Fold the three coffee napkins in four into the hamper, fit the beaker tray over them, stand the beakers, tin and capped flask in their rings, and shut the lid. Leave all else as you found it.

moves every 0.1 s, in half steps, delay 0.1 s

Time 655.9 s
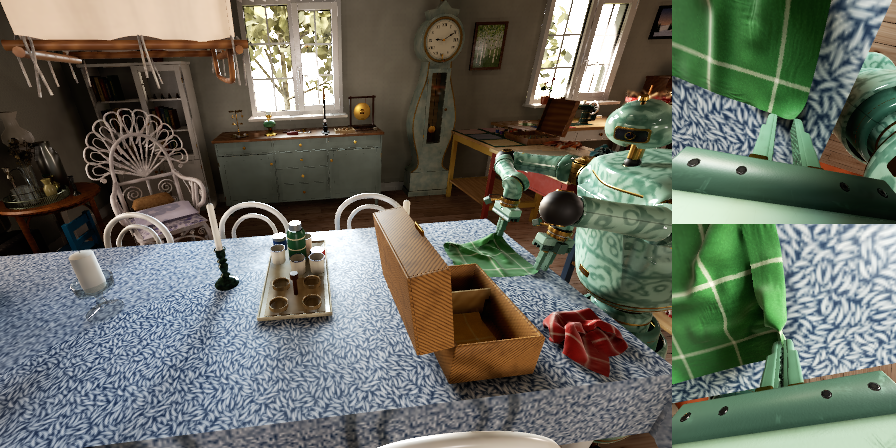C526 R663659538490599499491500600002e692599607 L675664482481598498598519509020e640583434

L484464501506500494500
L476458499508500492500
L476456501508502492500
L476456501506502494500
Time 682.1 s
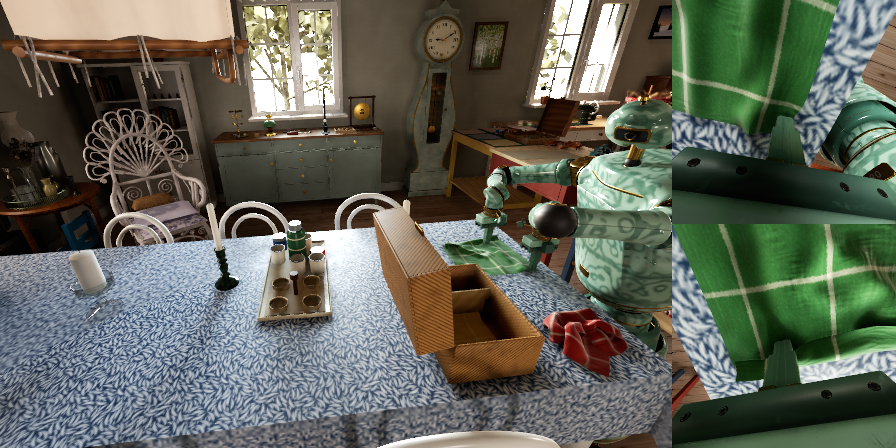C526 R652669540500600500402500479000e689616601 L675670492499600500598501518000e639592434

R498500510
R499500512
R499500512
R498500510
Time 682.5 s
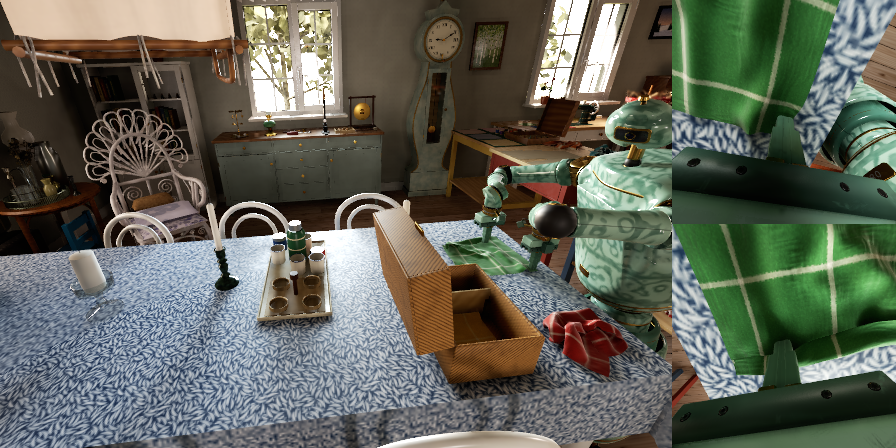C526 R652669542499600500402499479000e691616603 L675670492499600500598501518000e639592434

R496500510
R496498510
R498498510
R499500512
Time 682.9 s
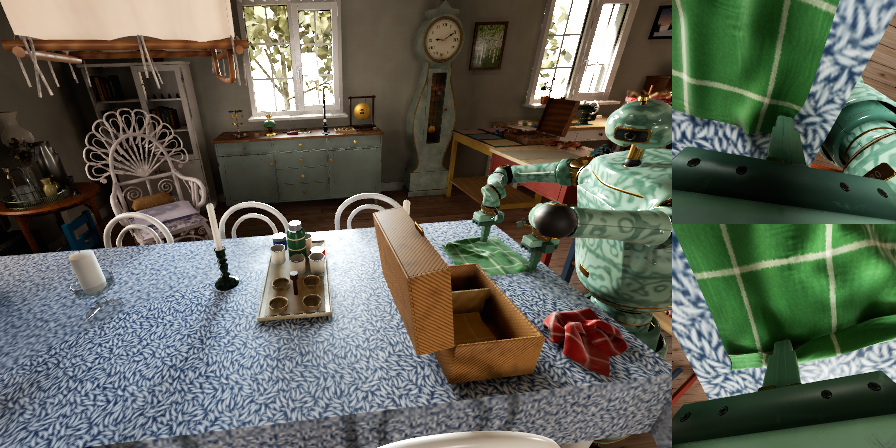C526 R651668544499600500402499479000e693616604 L675670492499600500598501518000e639592434

R499500512
R498500510
R500500508
R500500504
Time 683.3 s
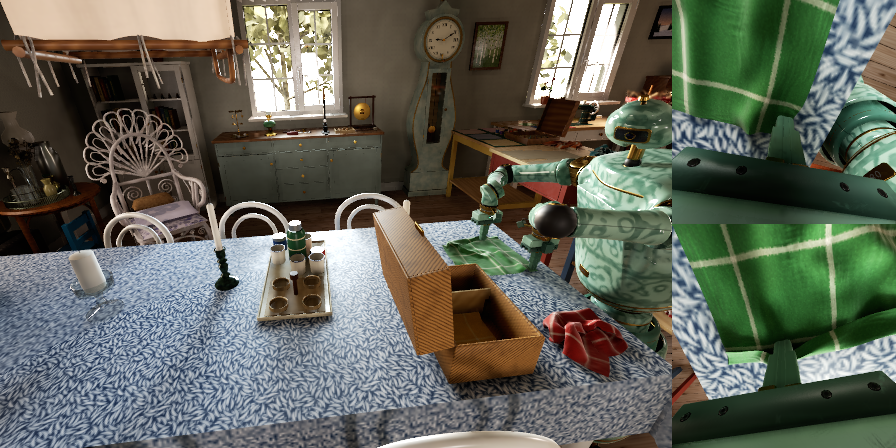C526 R651669547499600500402499479000e694616605 L675670492499600500598501518000e639592434

hold
hold
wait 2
R500498508
R499498516500498500500
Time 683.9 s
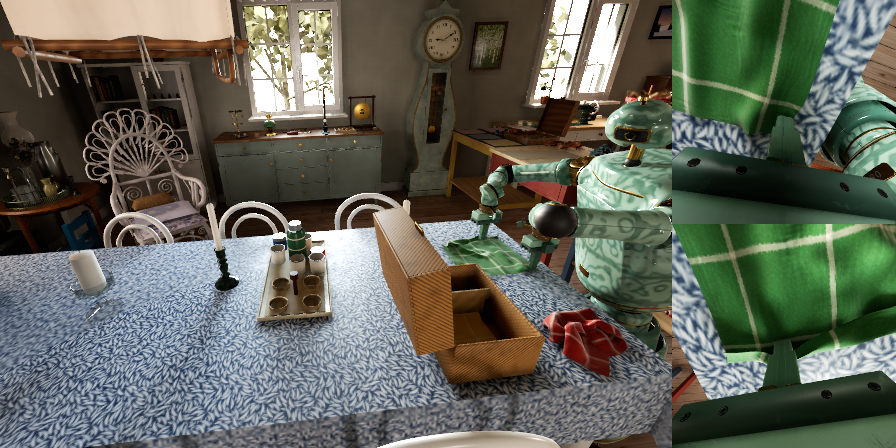C526 R651669547499600500402499479000e694616605 L675670492499600500598501518000e639592434

R499500522
R499500520
R499500520
R501500520
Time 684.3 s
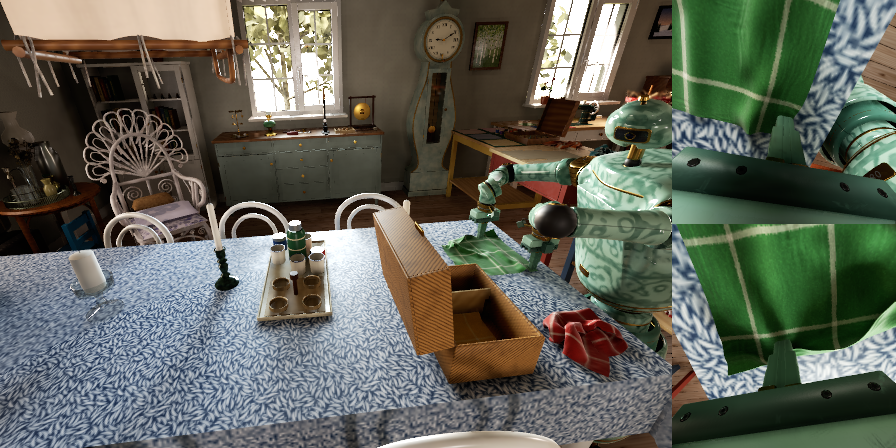C526 R651668552499600500402499478000e697615607 L675670492499600500598501518000e639592434

R507500516500500498500
R515500511
R518500509
R518500507
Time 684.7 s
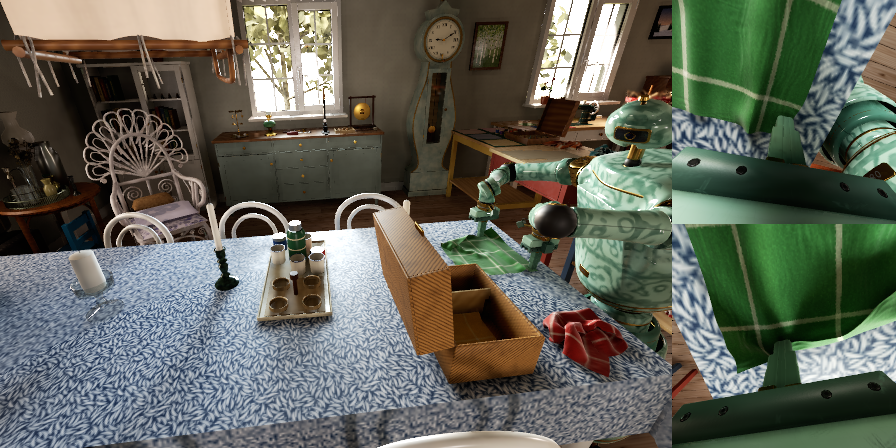C526 R653669555500600500402500478000e701614609 L675670492499600500598501518000e639592434

R518500507
R518500507
R520498505
R522498503
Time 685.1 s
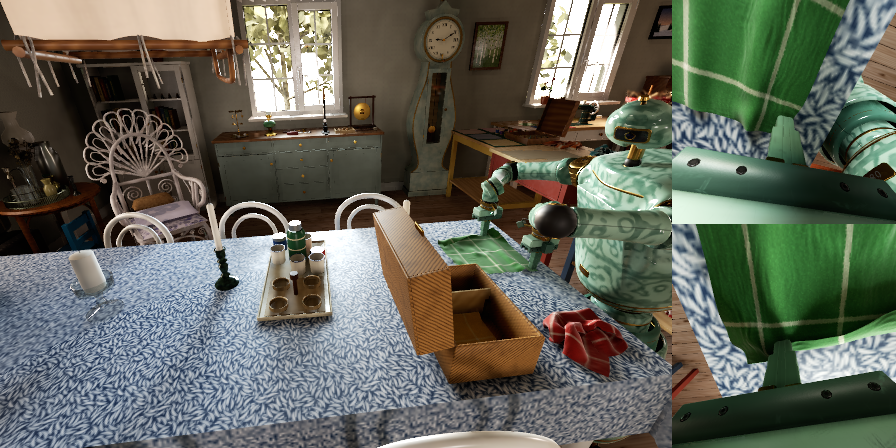C526 R657669556500600500402500478000e704614611 L675670492499600500598501518000e639592434

R522500501
R520500501
R520500501
R520500501
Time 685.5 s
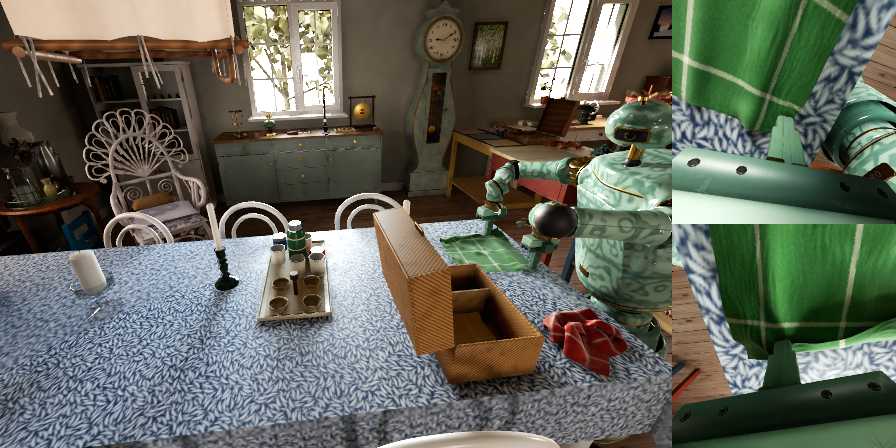C526 R661668557500600500402500478000e706613612 L675670492499600500598501518000e639592434

R520500501
R520500499
R512500499
hold
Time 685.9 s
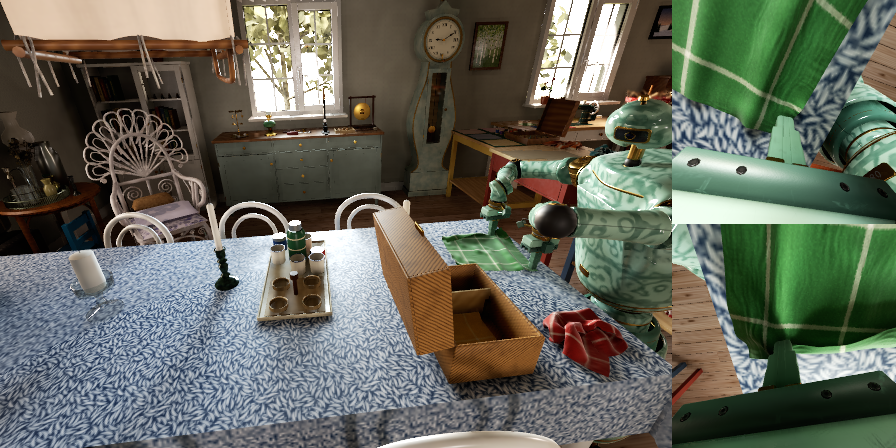C526 R665669557500600500402500478000e709613614 L675670492499600500598501518000e639592434

hold
hold
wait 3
R498480498
R496462496
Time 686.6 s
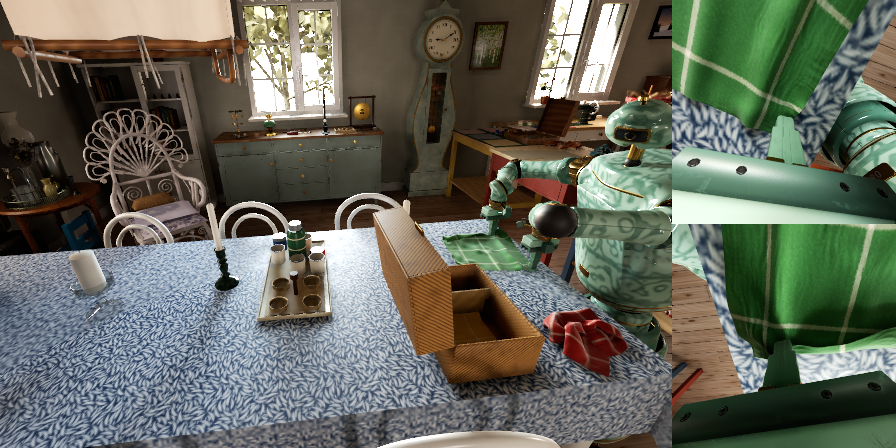C526 R665668557500600500402500478000e709613614 L675670492499600500598501518000e639592434

R496454496500502500500
R496456496500502500531
R502458492
R509458486
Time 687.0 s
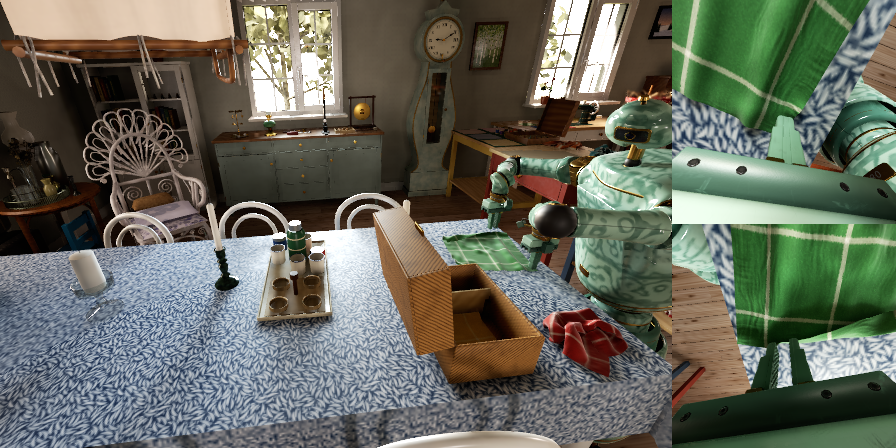C526 R665658555500600500402500479031e707607614 L675670492499600500598501518000e639592434

R513458483
R513462485
R508478492
R504492496
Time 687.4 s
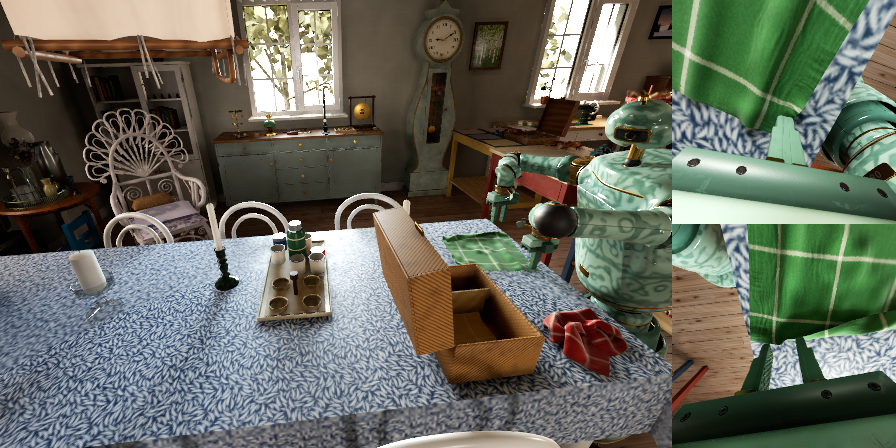C526 R667650553500600500402500479031e705604614 L675670492499600500598501518000e639592434

R502500498500500500500
R500500500
R502502502500502500500
R512516503500512500500
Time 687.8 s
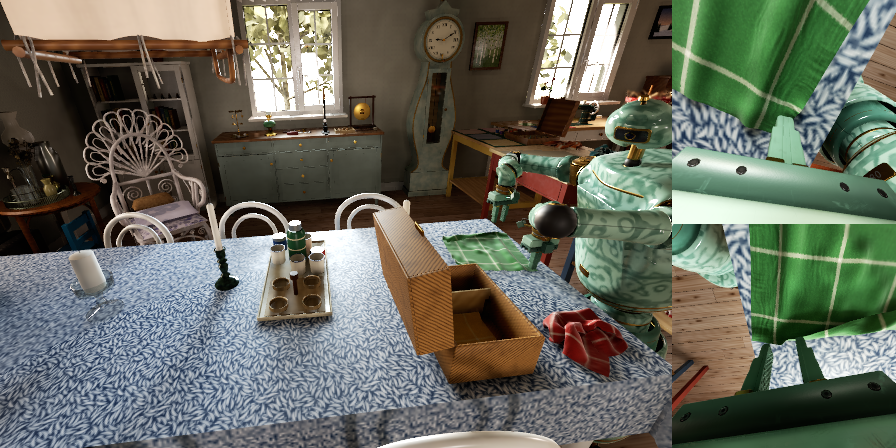C526 R667650552500600500402500479031e705603614 L675670492499600500598501518000e639592434

R522532505500522500500
R528540507500526500500
R528540507500528500500
R528538507500528500500
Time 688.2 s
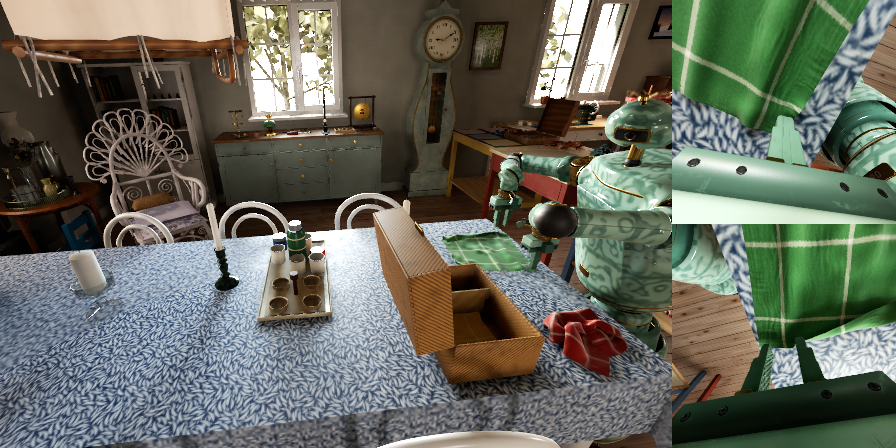C526 R672657554500600500400500495031e709605615 L675670492499600500598501518000e639592434

R526538507500526500500
R518538503500516500500
R506534500
R500522500
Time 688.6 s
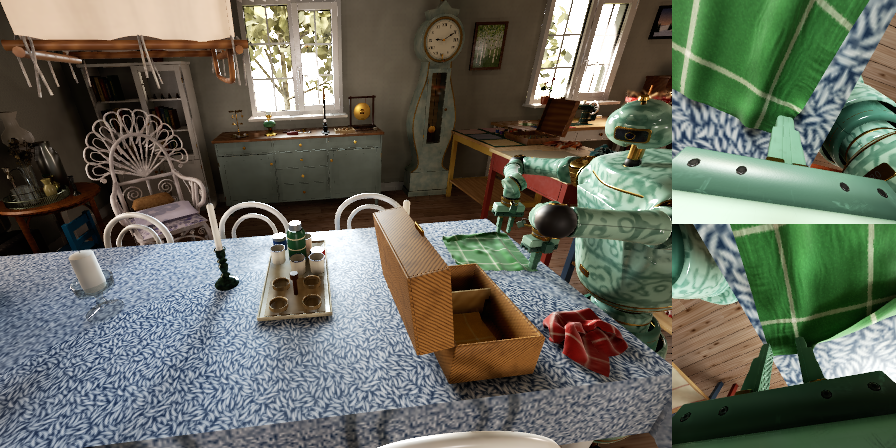C526 R676666555500600500401500510031e714609616 L675670492499600500598501518000e639592434

hold
R500500500500500500500
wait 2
R500498500
R500500500
R500504500
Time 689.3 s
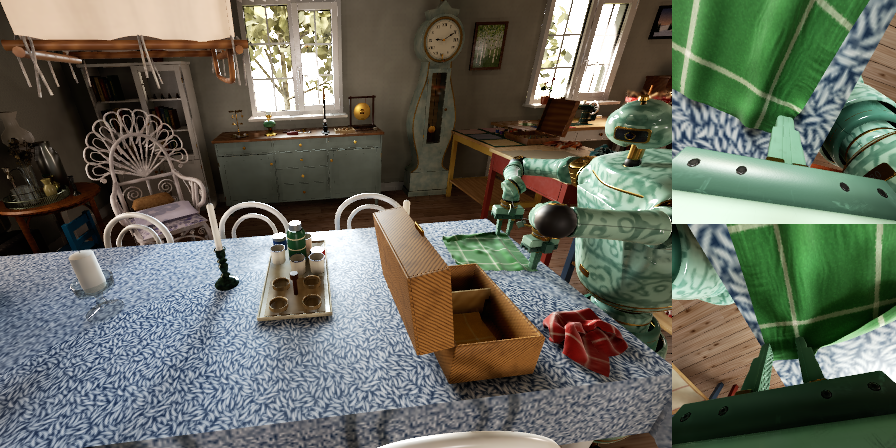C526 R676667555500600500401500510031e714610616 L675670492499600500598501518000e639592434

R500506500
R500506500
R502508500
R502508498
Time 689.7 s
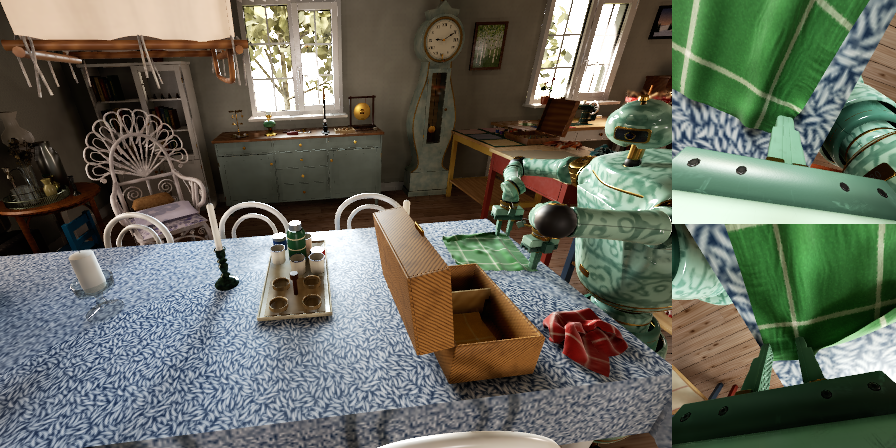C526 R676669555500600500401500510031e714610616 L675670492499600500598501518000e639592434

R500506498
R500500500 L500500500
hold
hold
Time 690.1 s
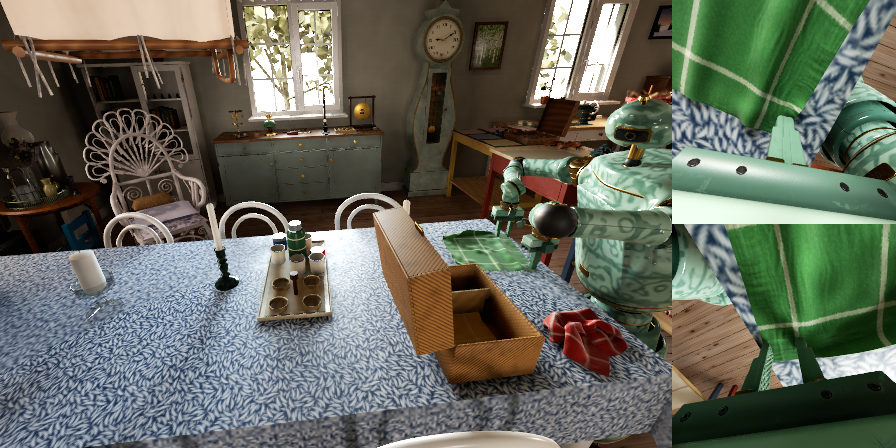C526 R676669555500600500401500510031e714611616 L675670492499600500598501518000e639592434

hold
hold
hold
hold
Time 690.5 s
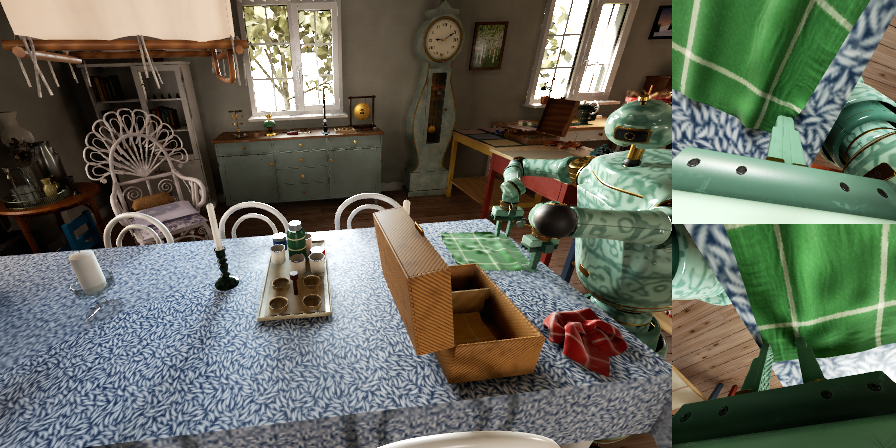C526 R676669555500600500401500510031e714611616 L675670492499600500598501518000e639592434

hold
hold
hold
R500502500
R500504500
hold
R500506500
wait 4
R500504500
hold
hold
hold
R500504500498500500496
hold
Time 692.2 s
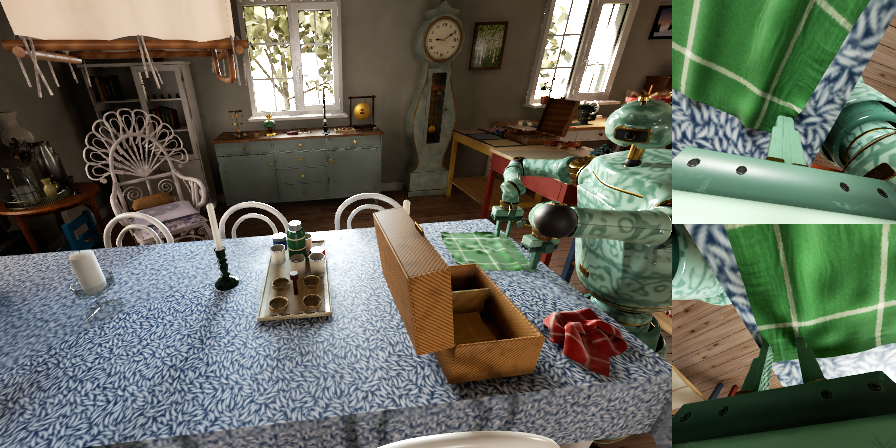C526 R676669555500600500401500510031e714611616 L675670492499600500598501518000e639592434

R500506500
hold
R500506500500500498497
hold
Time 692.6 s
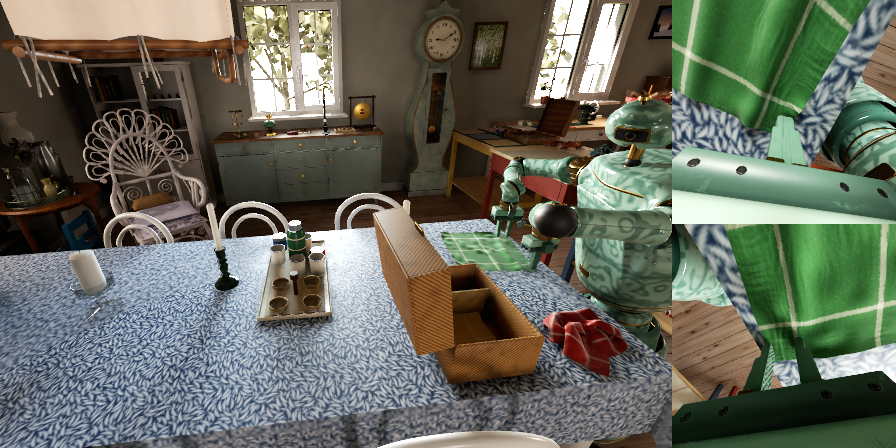C526 R676669555500600499401500510024e714611616 L675670492499600500598501518000e639592434

R502504500500500500496
hold
R502506500500500500496
hold
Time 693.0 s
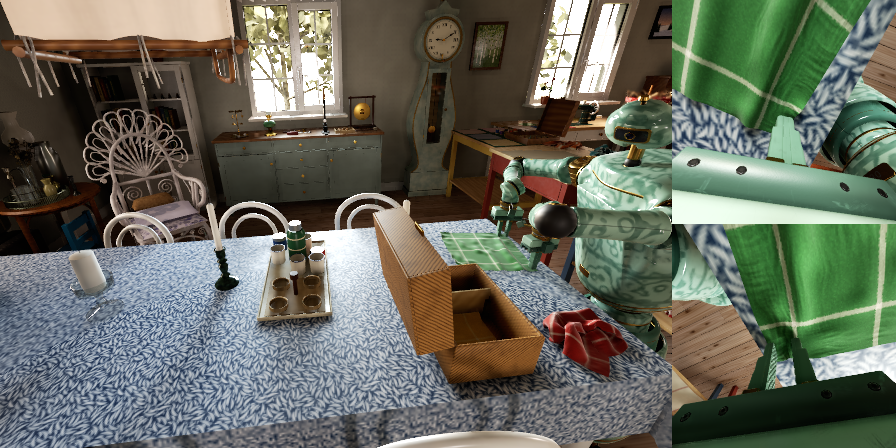C526 R676669555500600500401500510020e714611616 L675670492499600500598501518000e639592434

R502506500500500498497
hold
R500504500500500500496
hold
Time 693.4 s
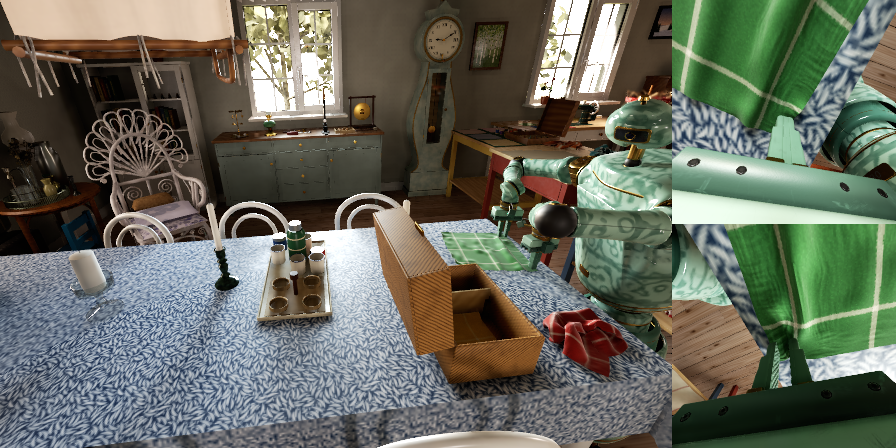C526 R676669555501600500401501510014e714611616 L675670492499600500598501518000e639592434

R502506500500500500497
hold
R502504500500500500497
hold
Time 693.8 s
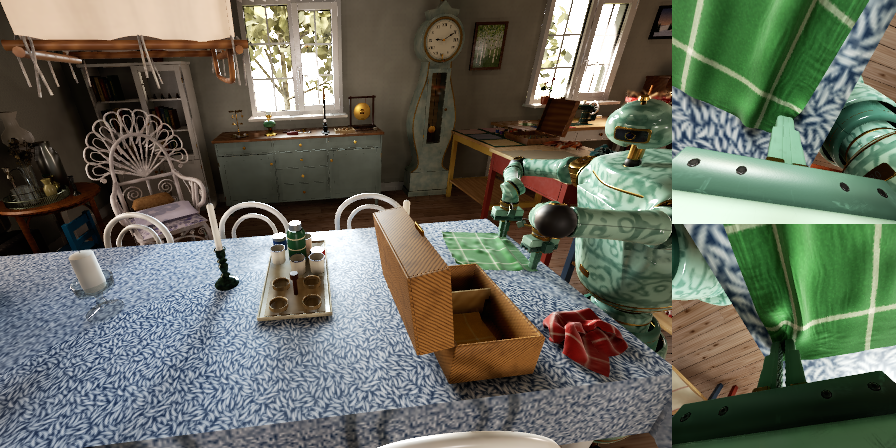C526 R676669555500600500401500510002e714611616 L675670492499600500598501518000e639592434

hold
R502506500
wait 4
R502502500500500498500 L500492500
R502498500 L500484500500502500531
L500482500500504500500
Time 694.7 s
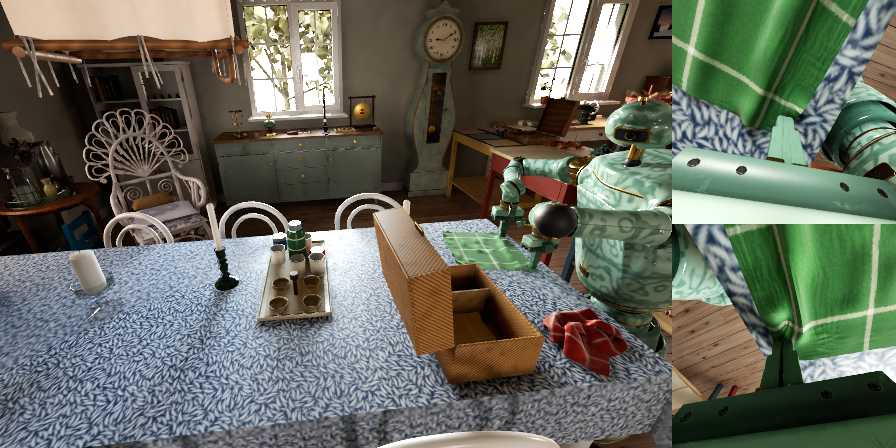C526 R676669555500600500401500510002e714611616 L675669492499600500598501518000e639591434

L498484498500508500500
L498484498500510500500
L498484500500512498500
L498484500500512498500
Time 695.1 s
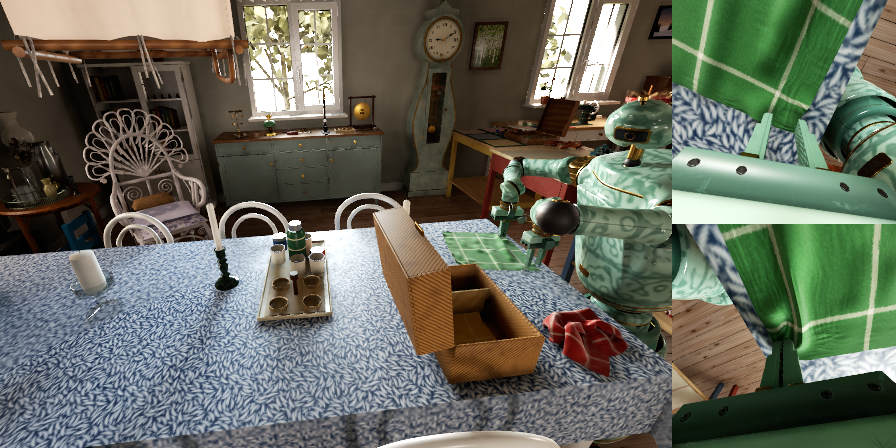C526 R676669555501600500401501510002e714611616 L675666492499600500599501513031e639589433

L496484500500510500500
hold
hold
hold
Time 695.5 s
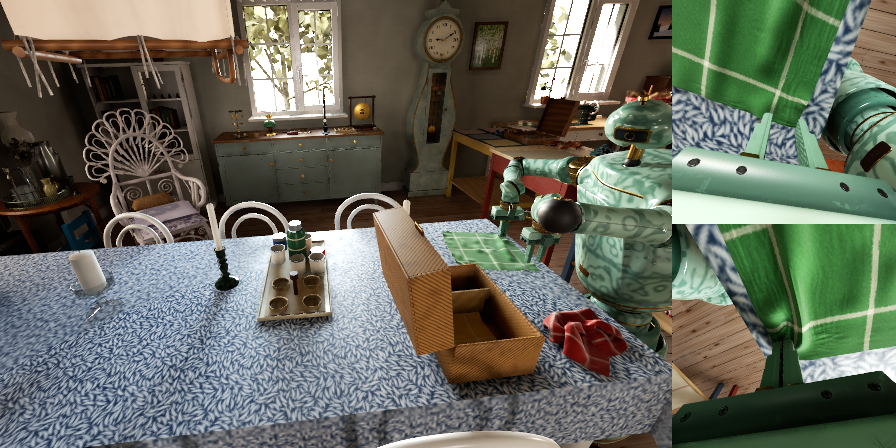C526 R676669555501600500401501510002e714611616 L674663492500600500600500506031e639587432

L502508498500508498500
L502516498500514498500
L500520498500510498500
L500518500
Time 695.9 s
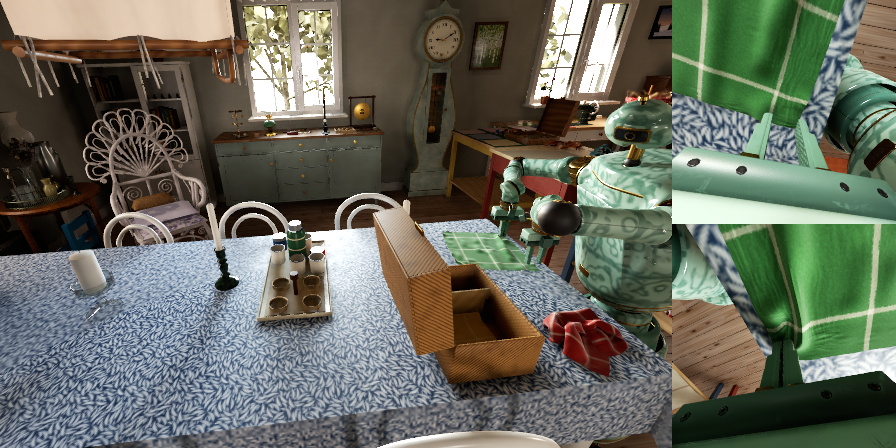C526 R676669555501600500401501510002e714611616 L674665492501600500600499500031e639589432

L502512500500502500500
hold
hold
hold
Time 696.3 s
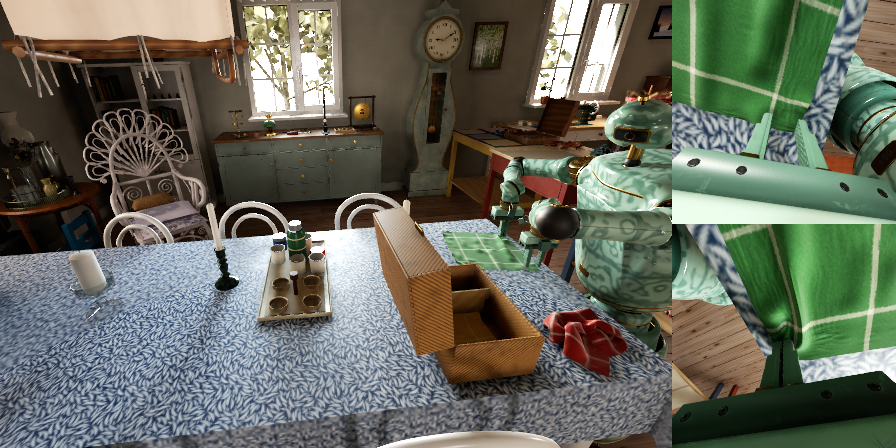C526 R676669555501600500401501510002e714611616 L674667492501600500600499498031e638592432

L500500500
L500504500
L500506500
L502508500
L502508500
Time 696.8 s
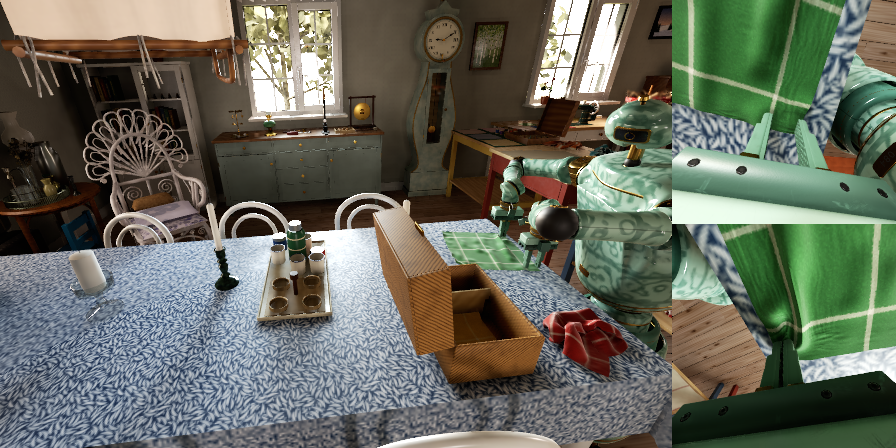C526 R676669555501600500401501510002e714611616 L674669492501600500600499498031e638593432

L500506500
L500506500
L500508500
L500508500
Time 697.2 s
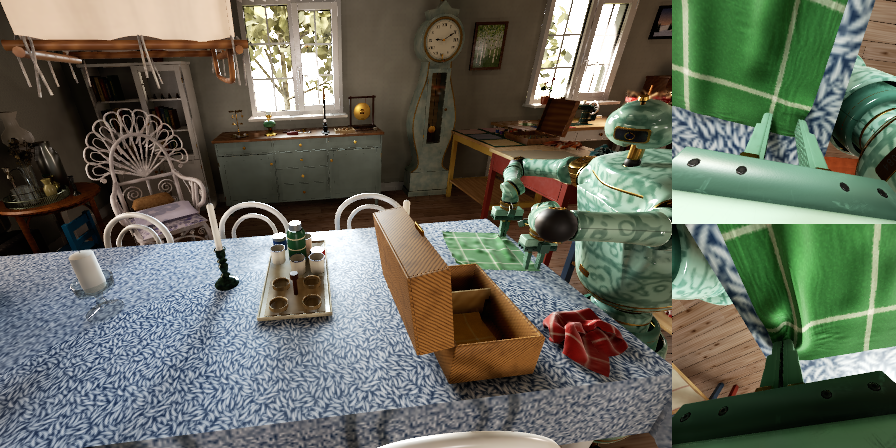C526 R676669555501600500401501510002e714611616 L674670492501600500600499498031e638594432

L500500500
hold
L502500500
hold
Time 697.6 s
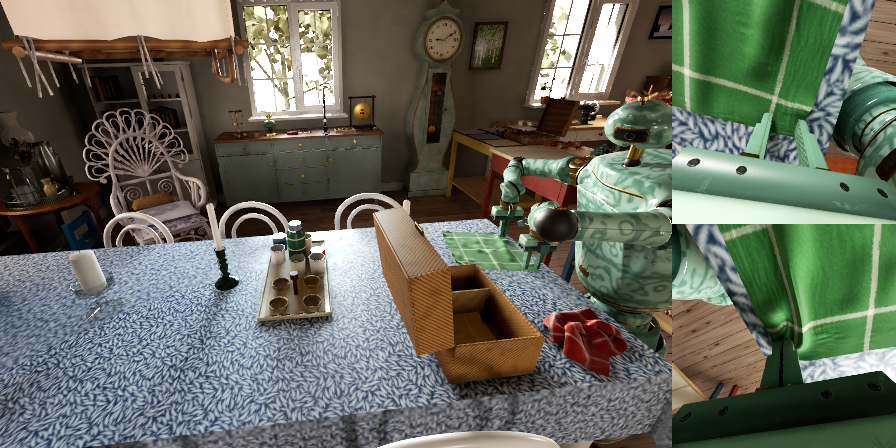C526 R676669555501600500401501510002e714611616 L674670492501600500600499498031e638594432

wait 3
L500502498500498500500
L500504498
hold
hold
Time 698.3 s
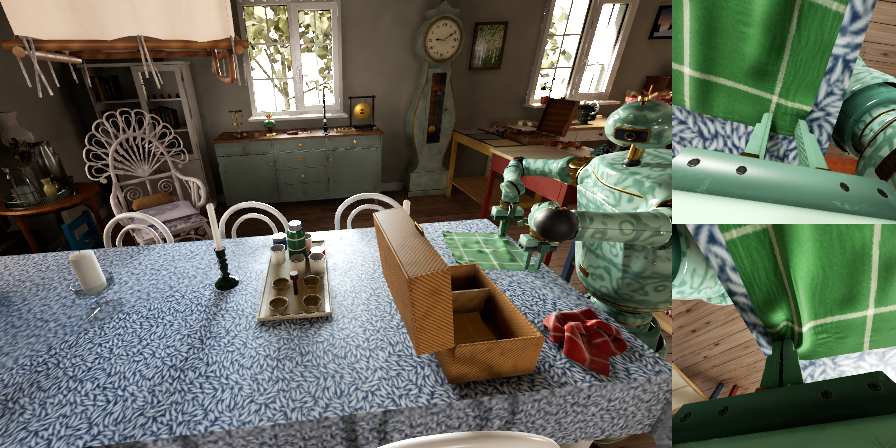C526 R676669555501600500401501510002e714611616 L674670492501600500600499499031e638594432

hold
L500504500500500500496
hold
L502506498
hold
L502504500500500500497
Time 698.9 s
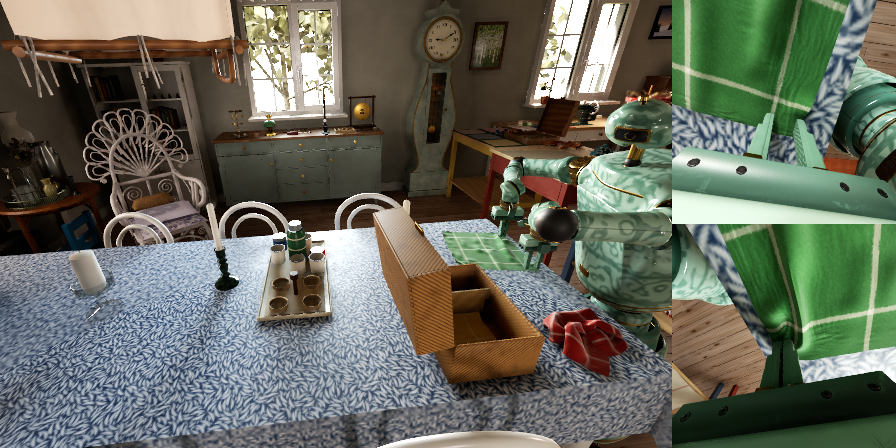C526 R676669555501600500401501510002e714611616 L674670492501600500600499499027e638594432

hold
hold
L500506498
L500504498500500500496
hold
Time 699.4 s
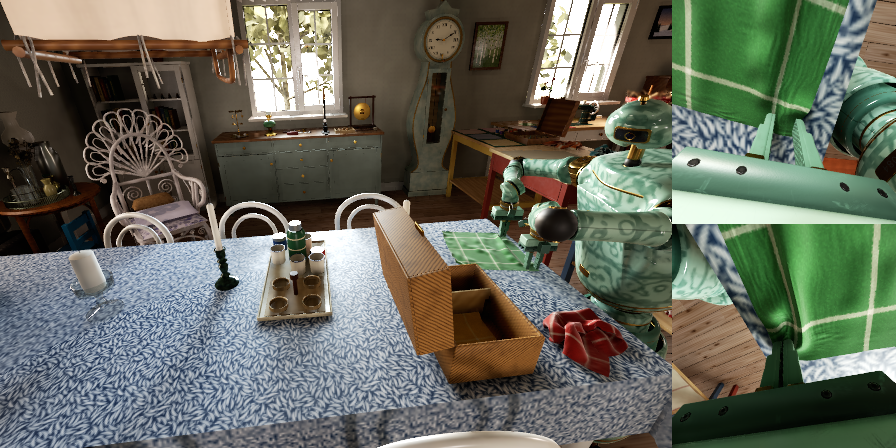C526 R676669555501600500401501510002e714611616 L674670492501600500600499499024e638593432

hold
L500506500
L500506500500500500496
hold
L502504498
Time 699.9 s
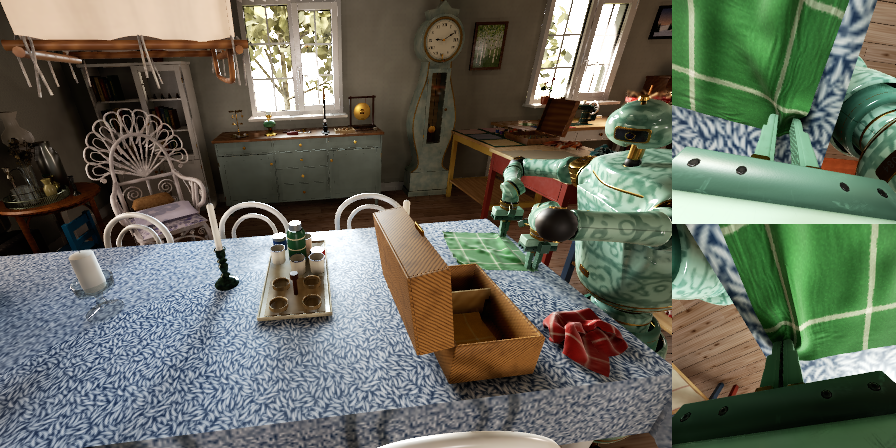C526 R676669555501600500401501510002e714611616 L674670492501600500600499499017e638593432

hold
L500504500500500500497
L500506498500500498497
L500504498500500500497
L500504500500500500500
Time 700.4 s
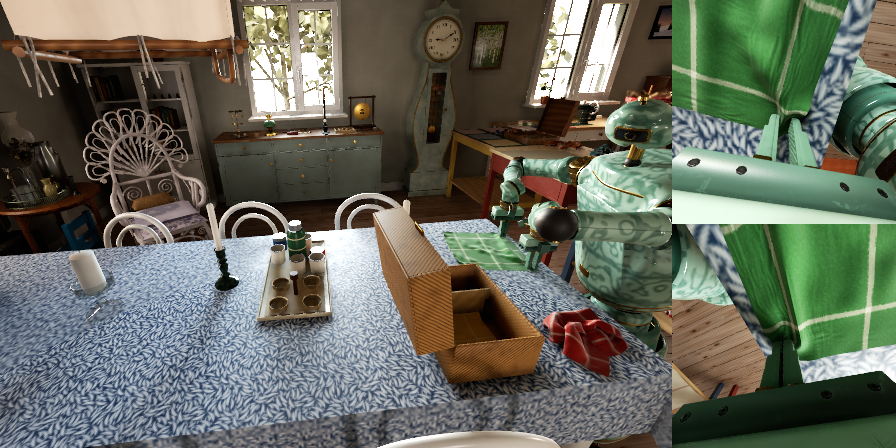C526 R676669555501600500401501510002e714611616 L674670492501600500600499499014e638594432

L502506500
hold
L502504498500500500497
hold
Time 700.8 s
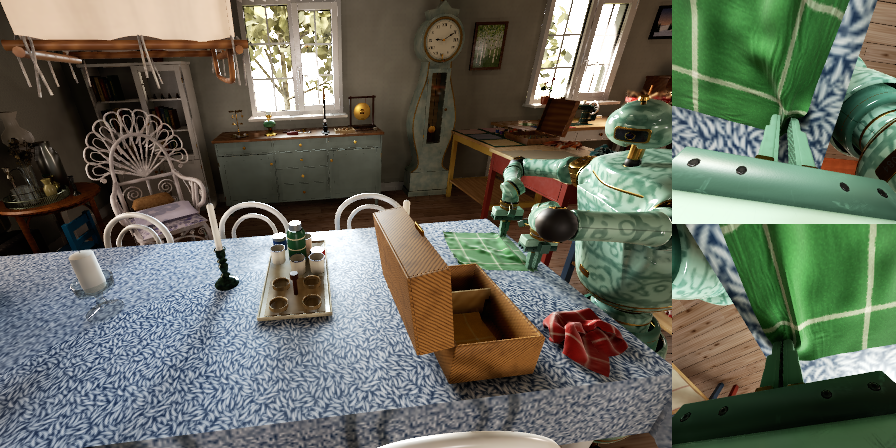C526 R676669555501600500401501510002e714611616 L674670492501600500600499499012e638593432

L500504498500500500503
hold
L500506500500500500497
hold
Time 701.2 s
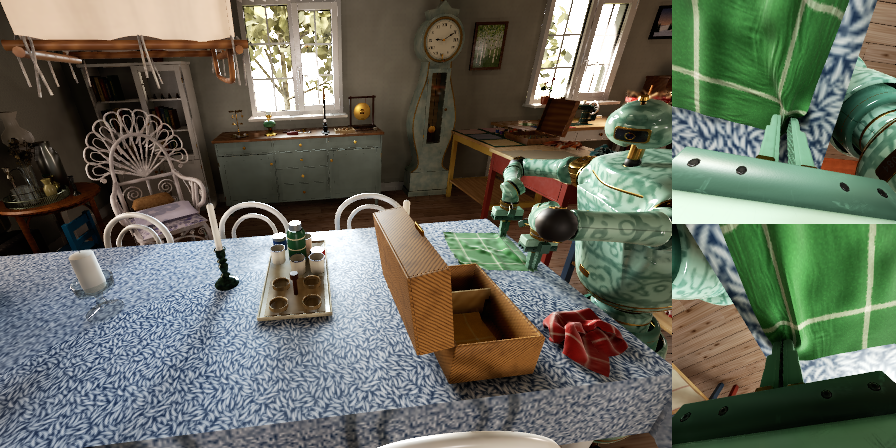C526 R676669555501600500401501510002e714611616 L674670492501600500600499499010e638593432

hold
L502504498500500500503
L502504498500500500497
L500504498500500500497
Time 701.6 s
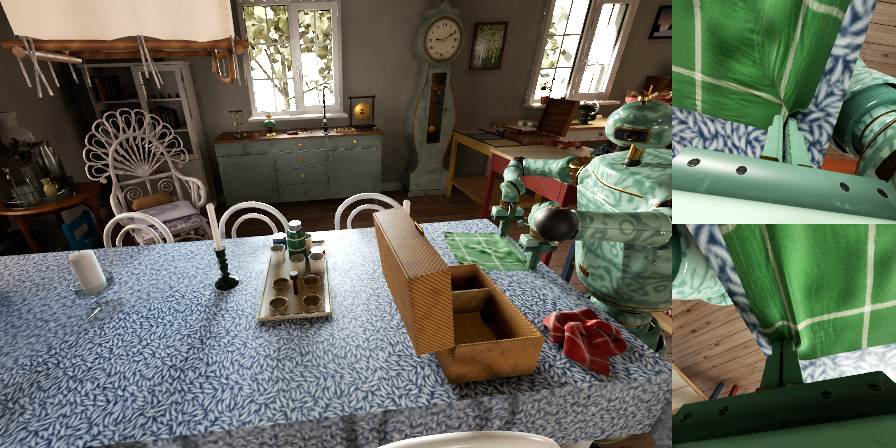C526 R676669555501600500401501510002e714611616 L674670492501600500600499499007e638593432

L500506498
L500506500500500500505
hold
L500504498500500500495
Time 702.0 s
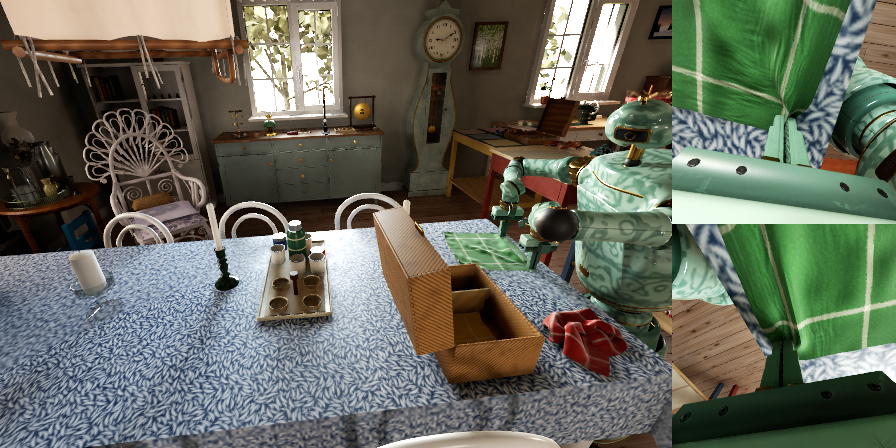C526 R676669555501600500401501510002e714611616 L674670492501600500600499499004e638593432

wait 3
L500506500
hold
hold
L500502498500502498500
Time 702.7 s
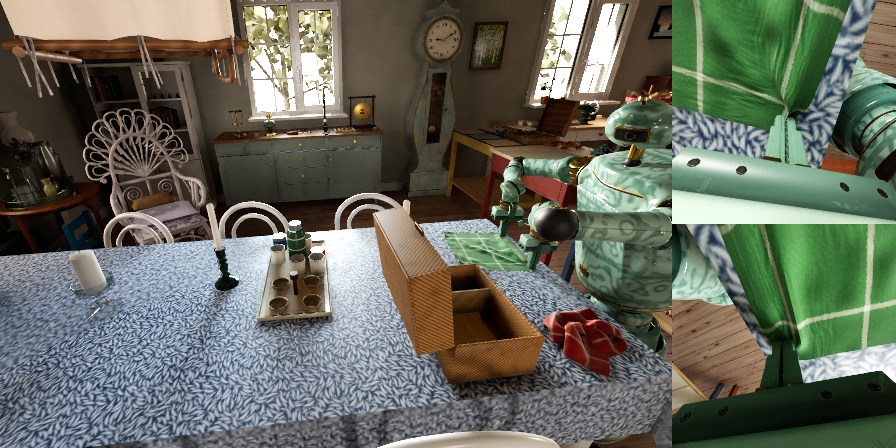C526 R676669555501600500401501510002e714611616 L674670492501600500600499500002e638593432

R500498500 L500498498
R496490500 L500492498
R494480498 L498484500
R492476498 L496478500
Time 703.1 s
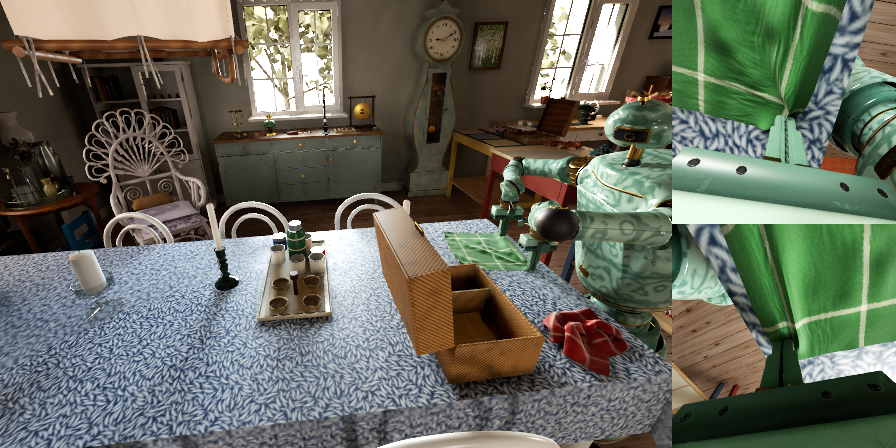C526 R676667554501600500401501510002e713610616 L674668492502600500600498499002e638592431

R492476498 L496478500
R492476498 L496478500
R492478498 L496480500
R496486498 L500488500
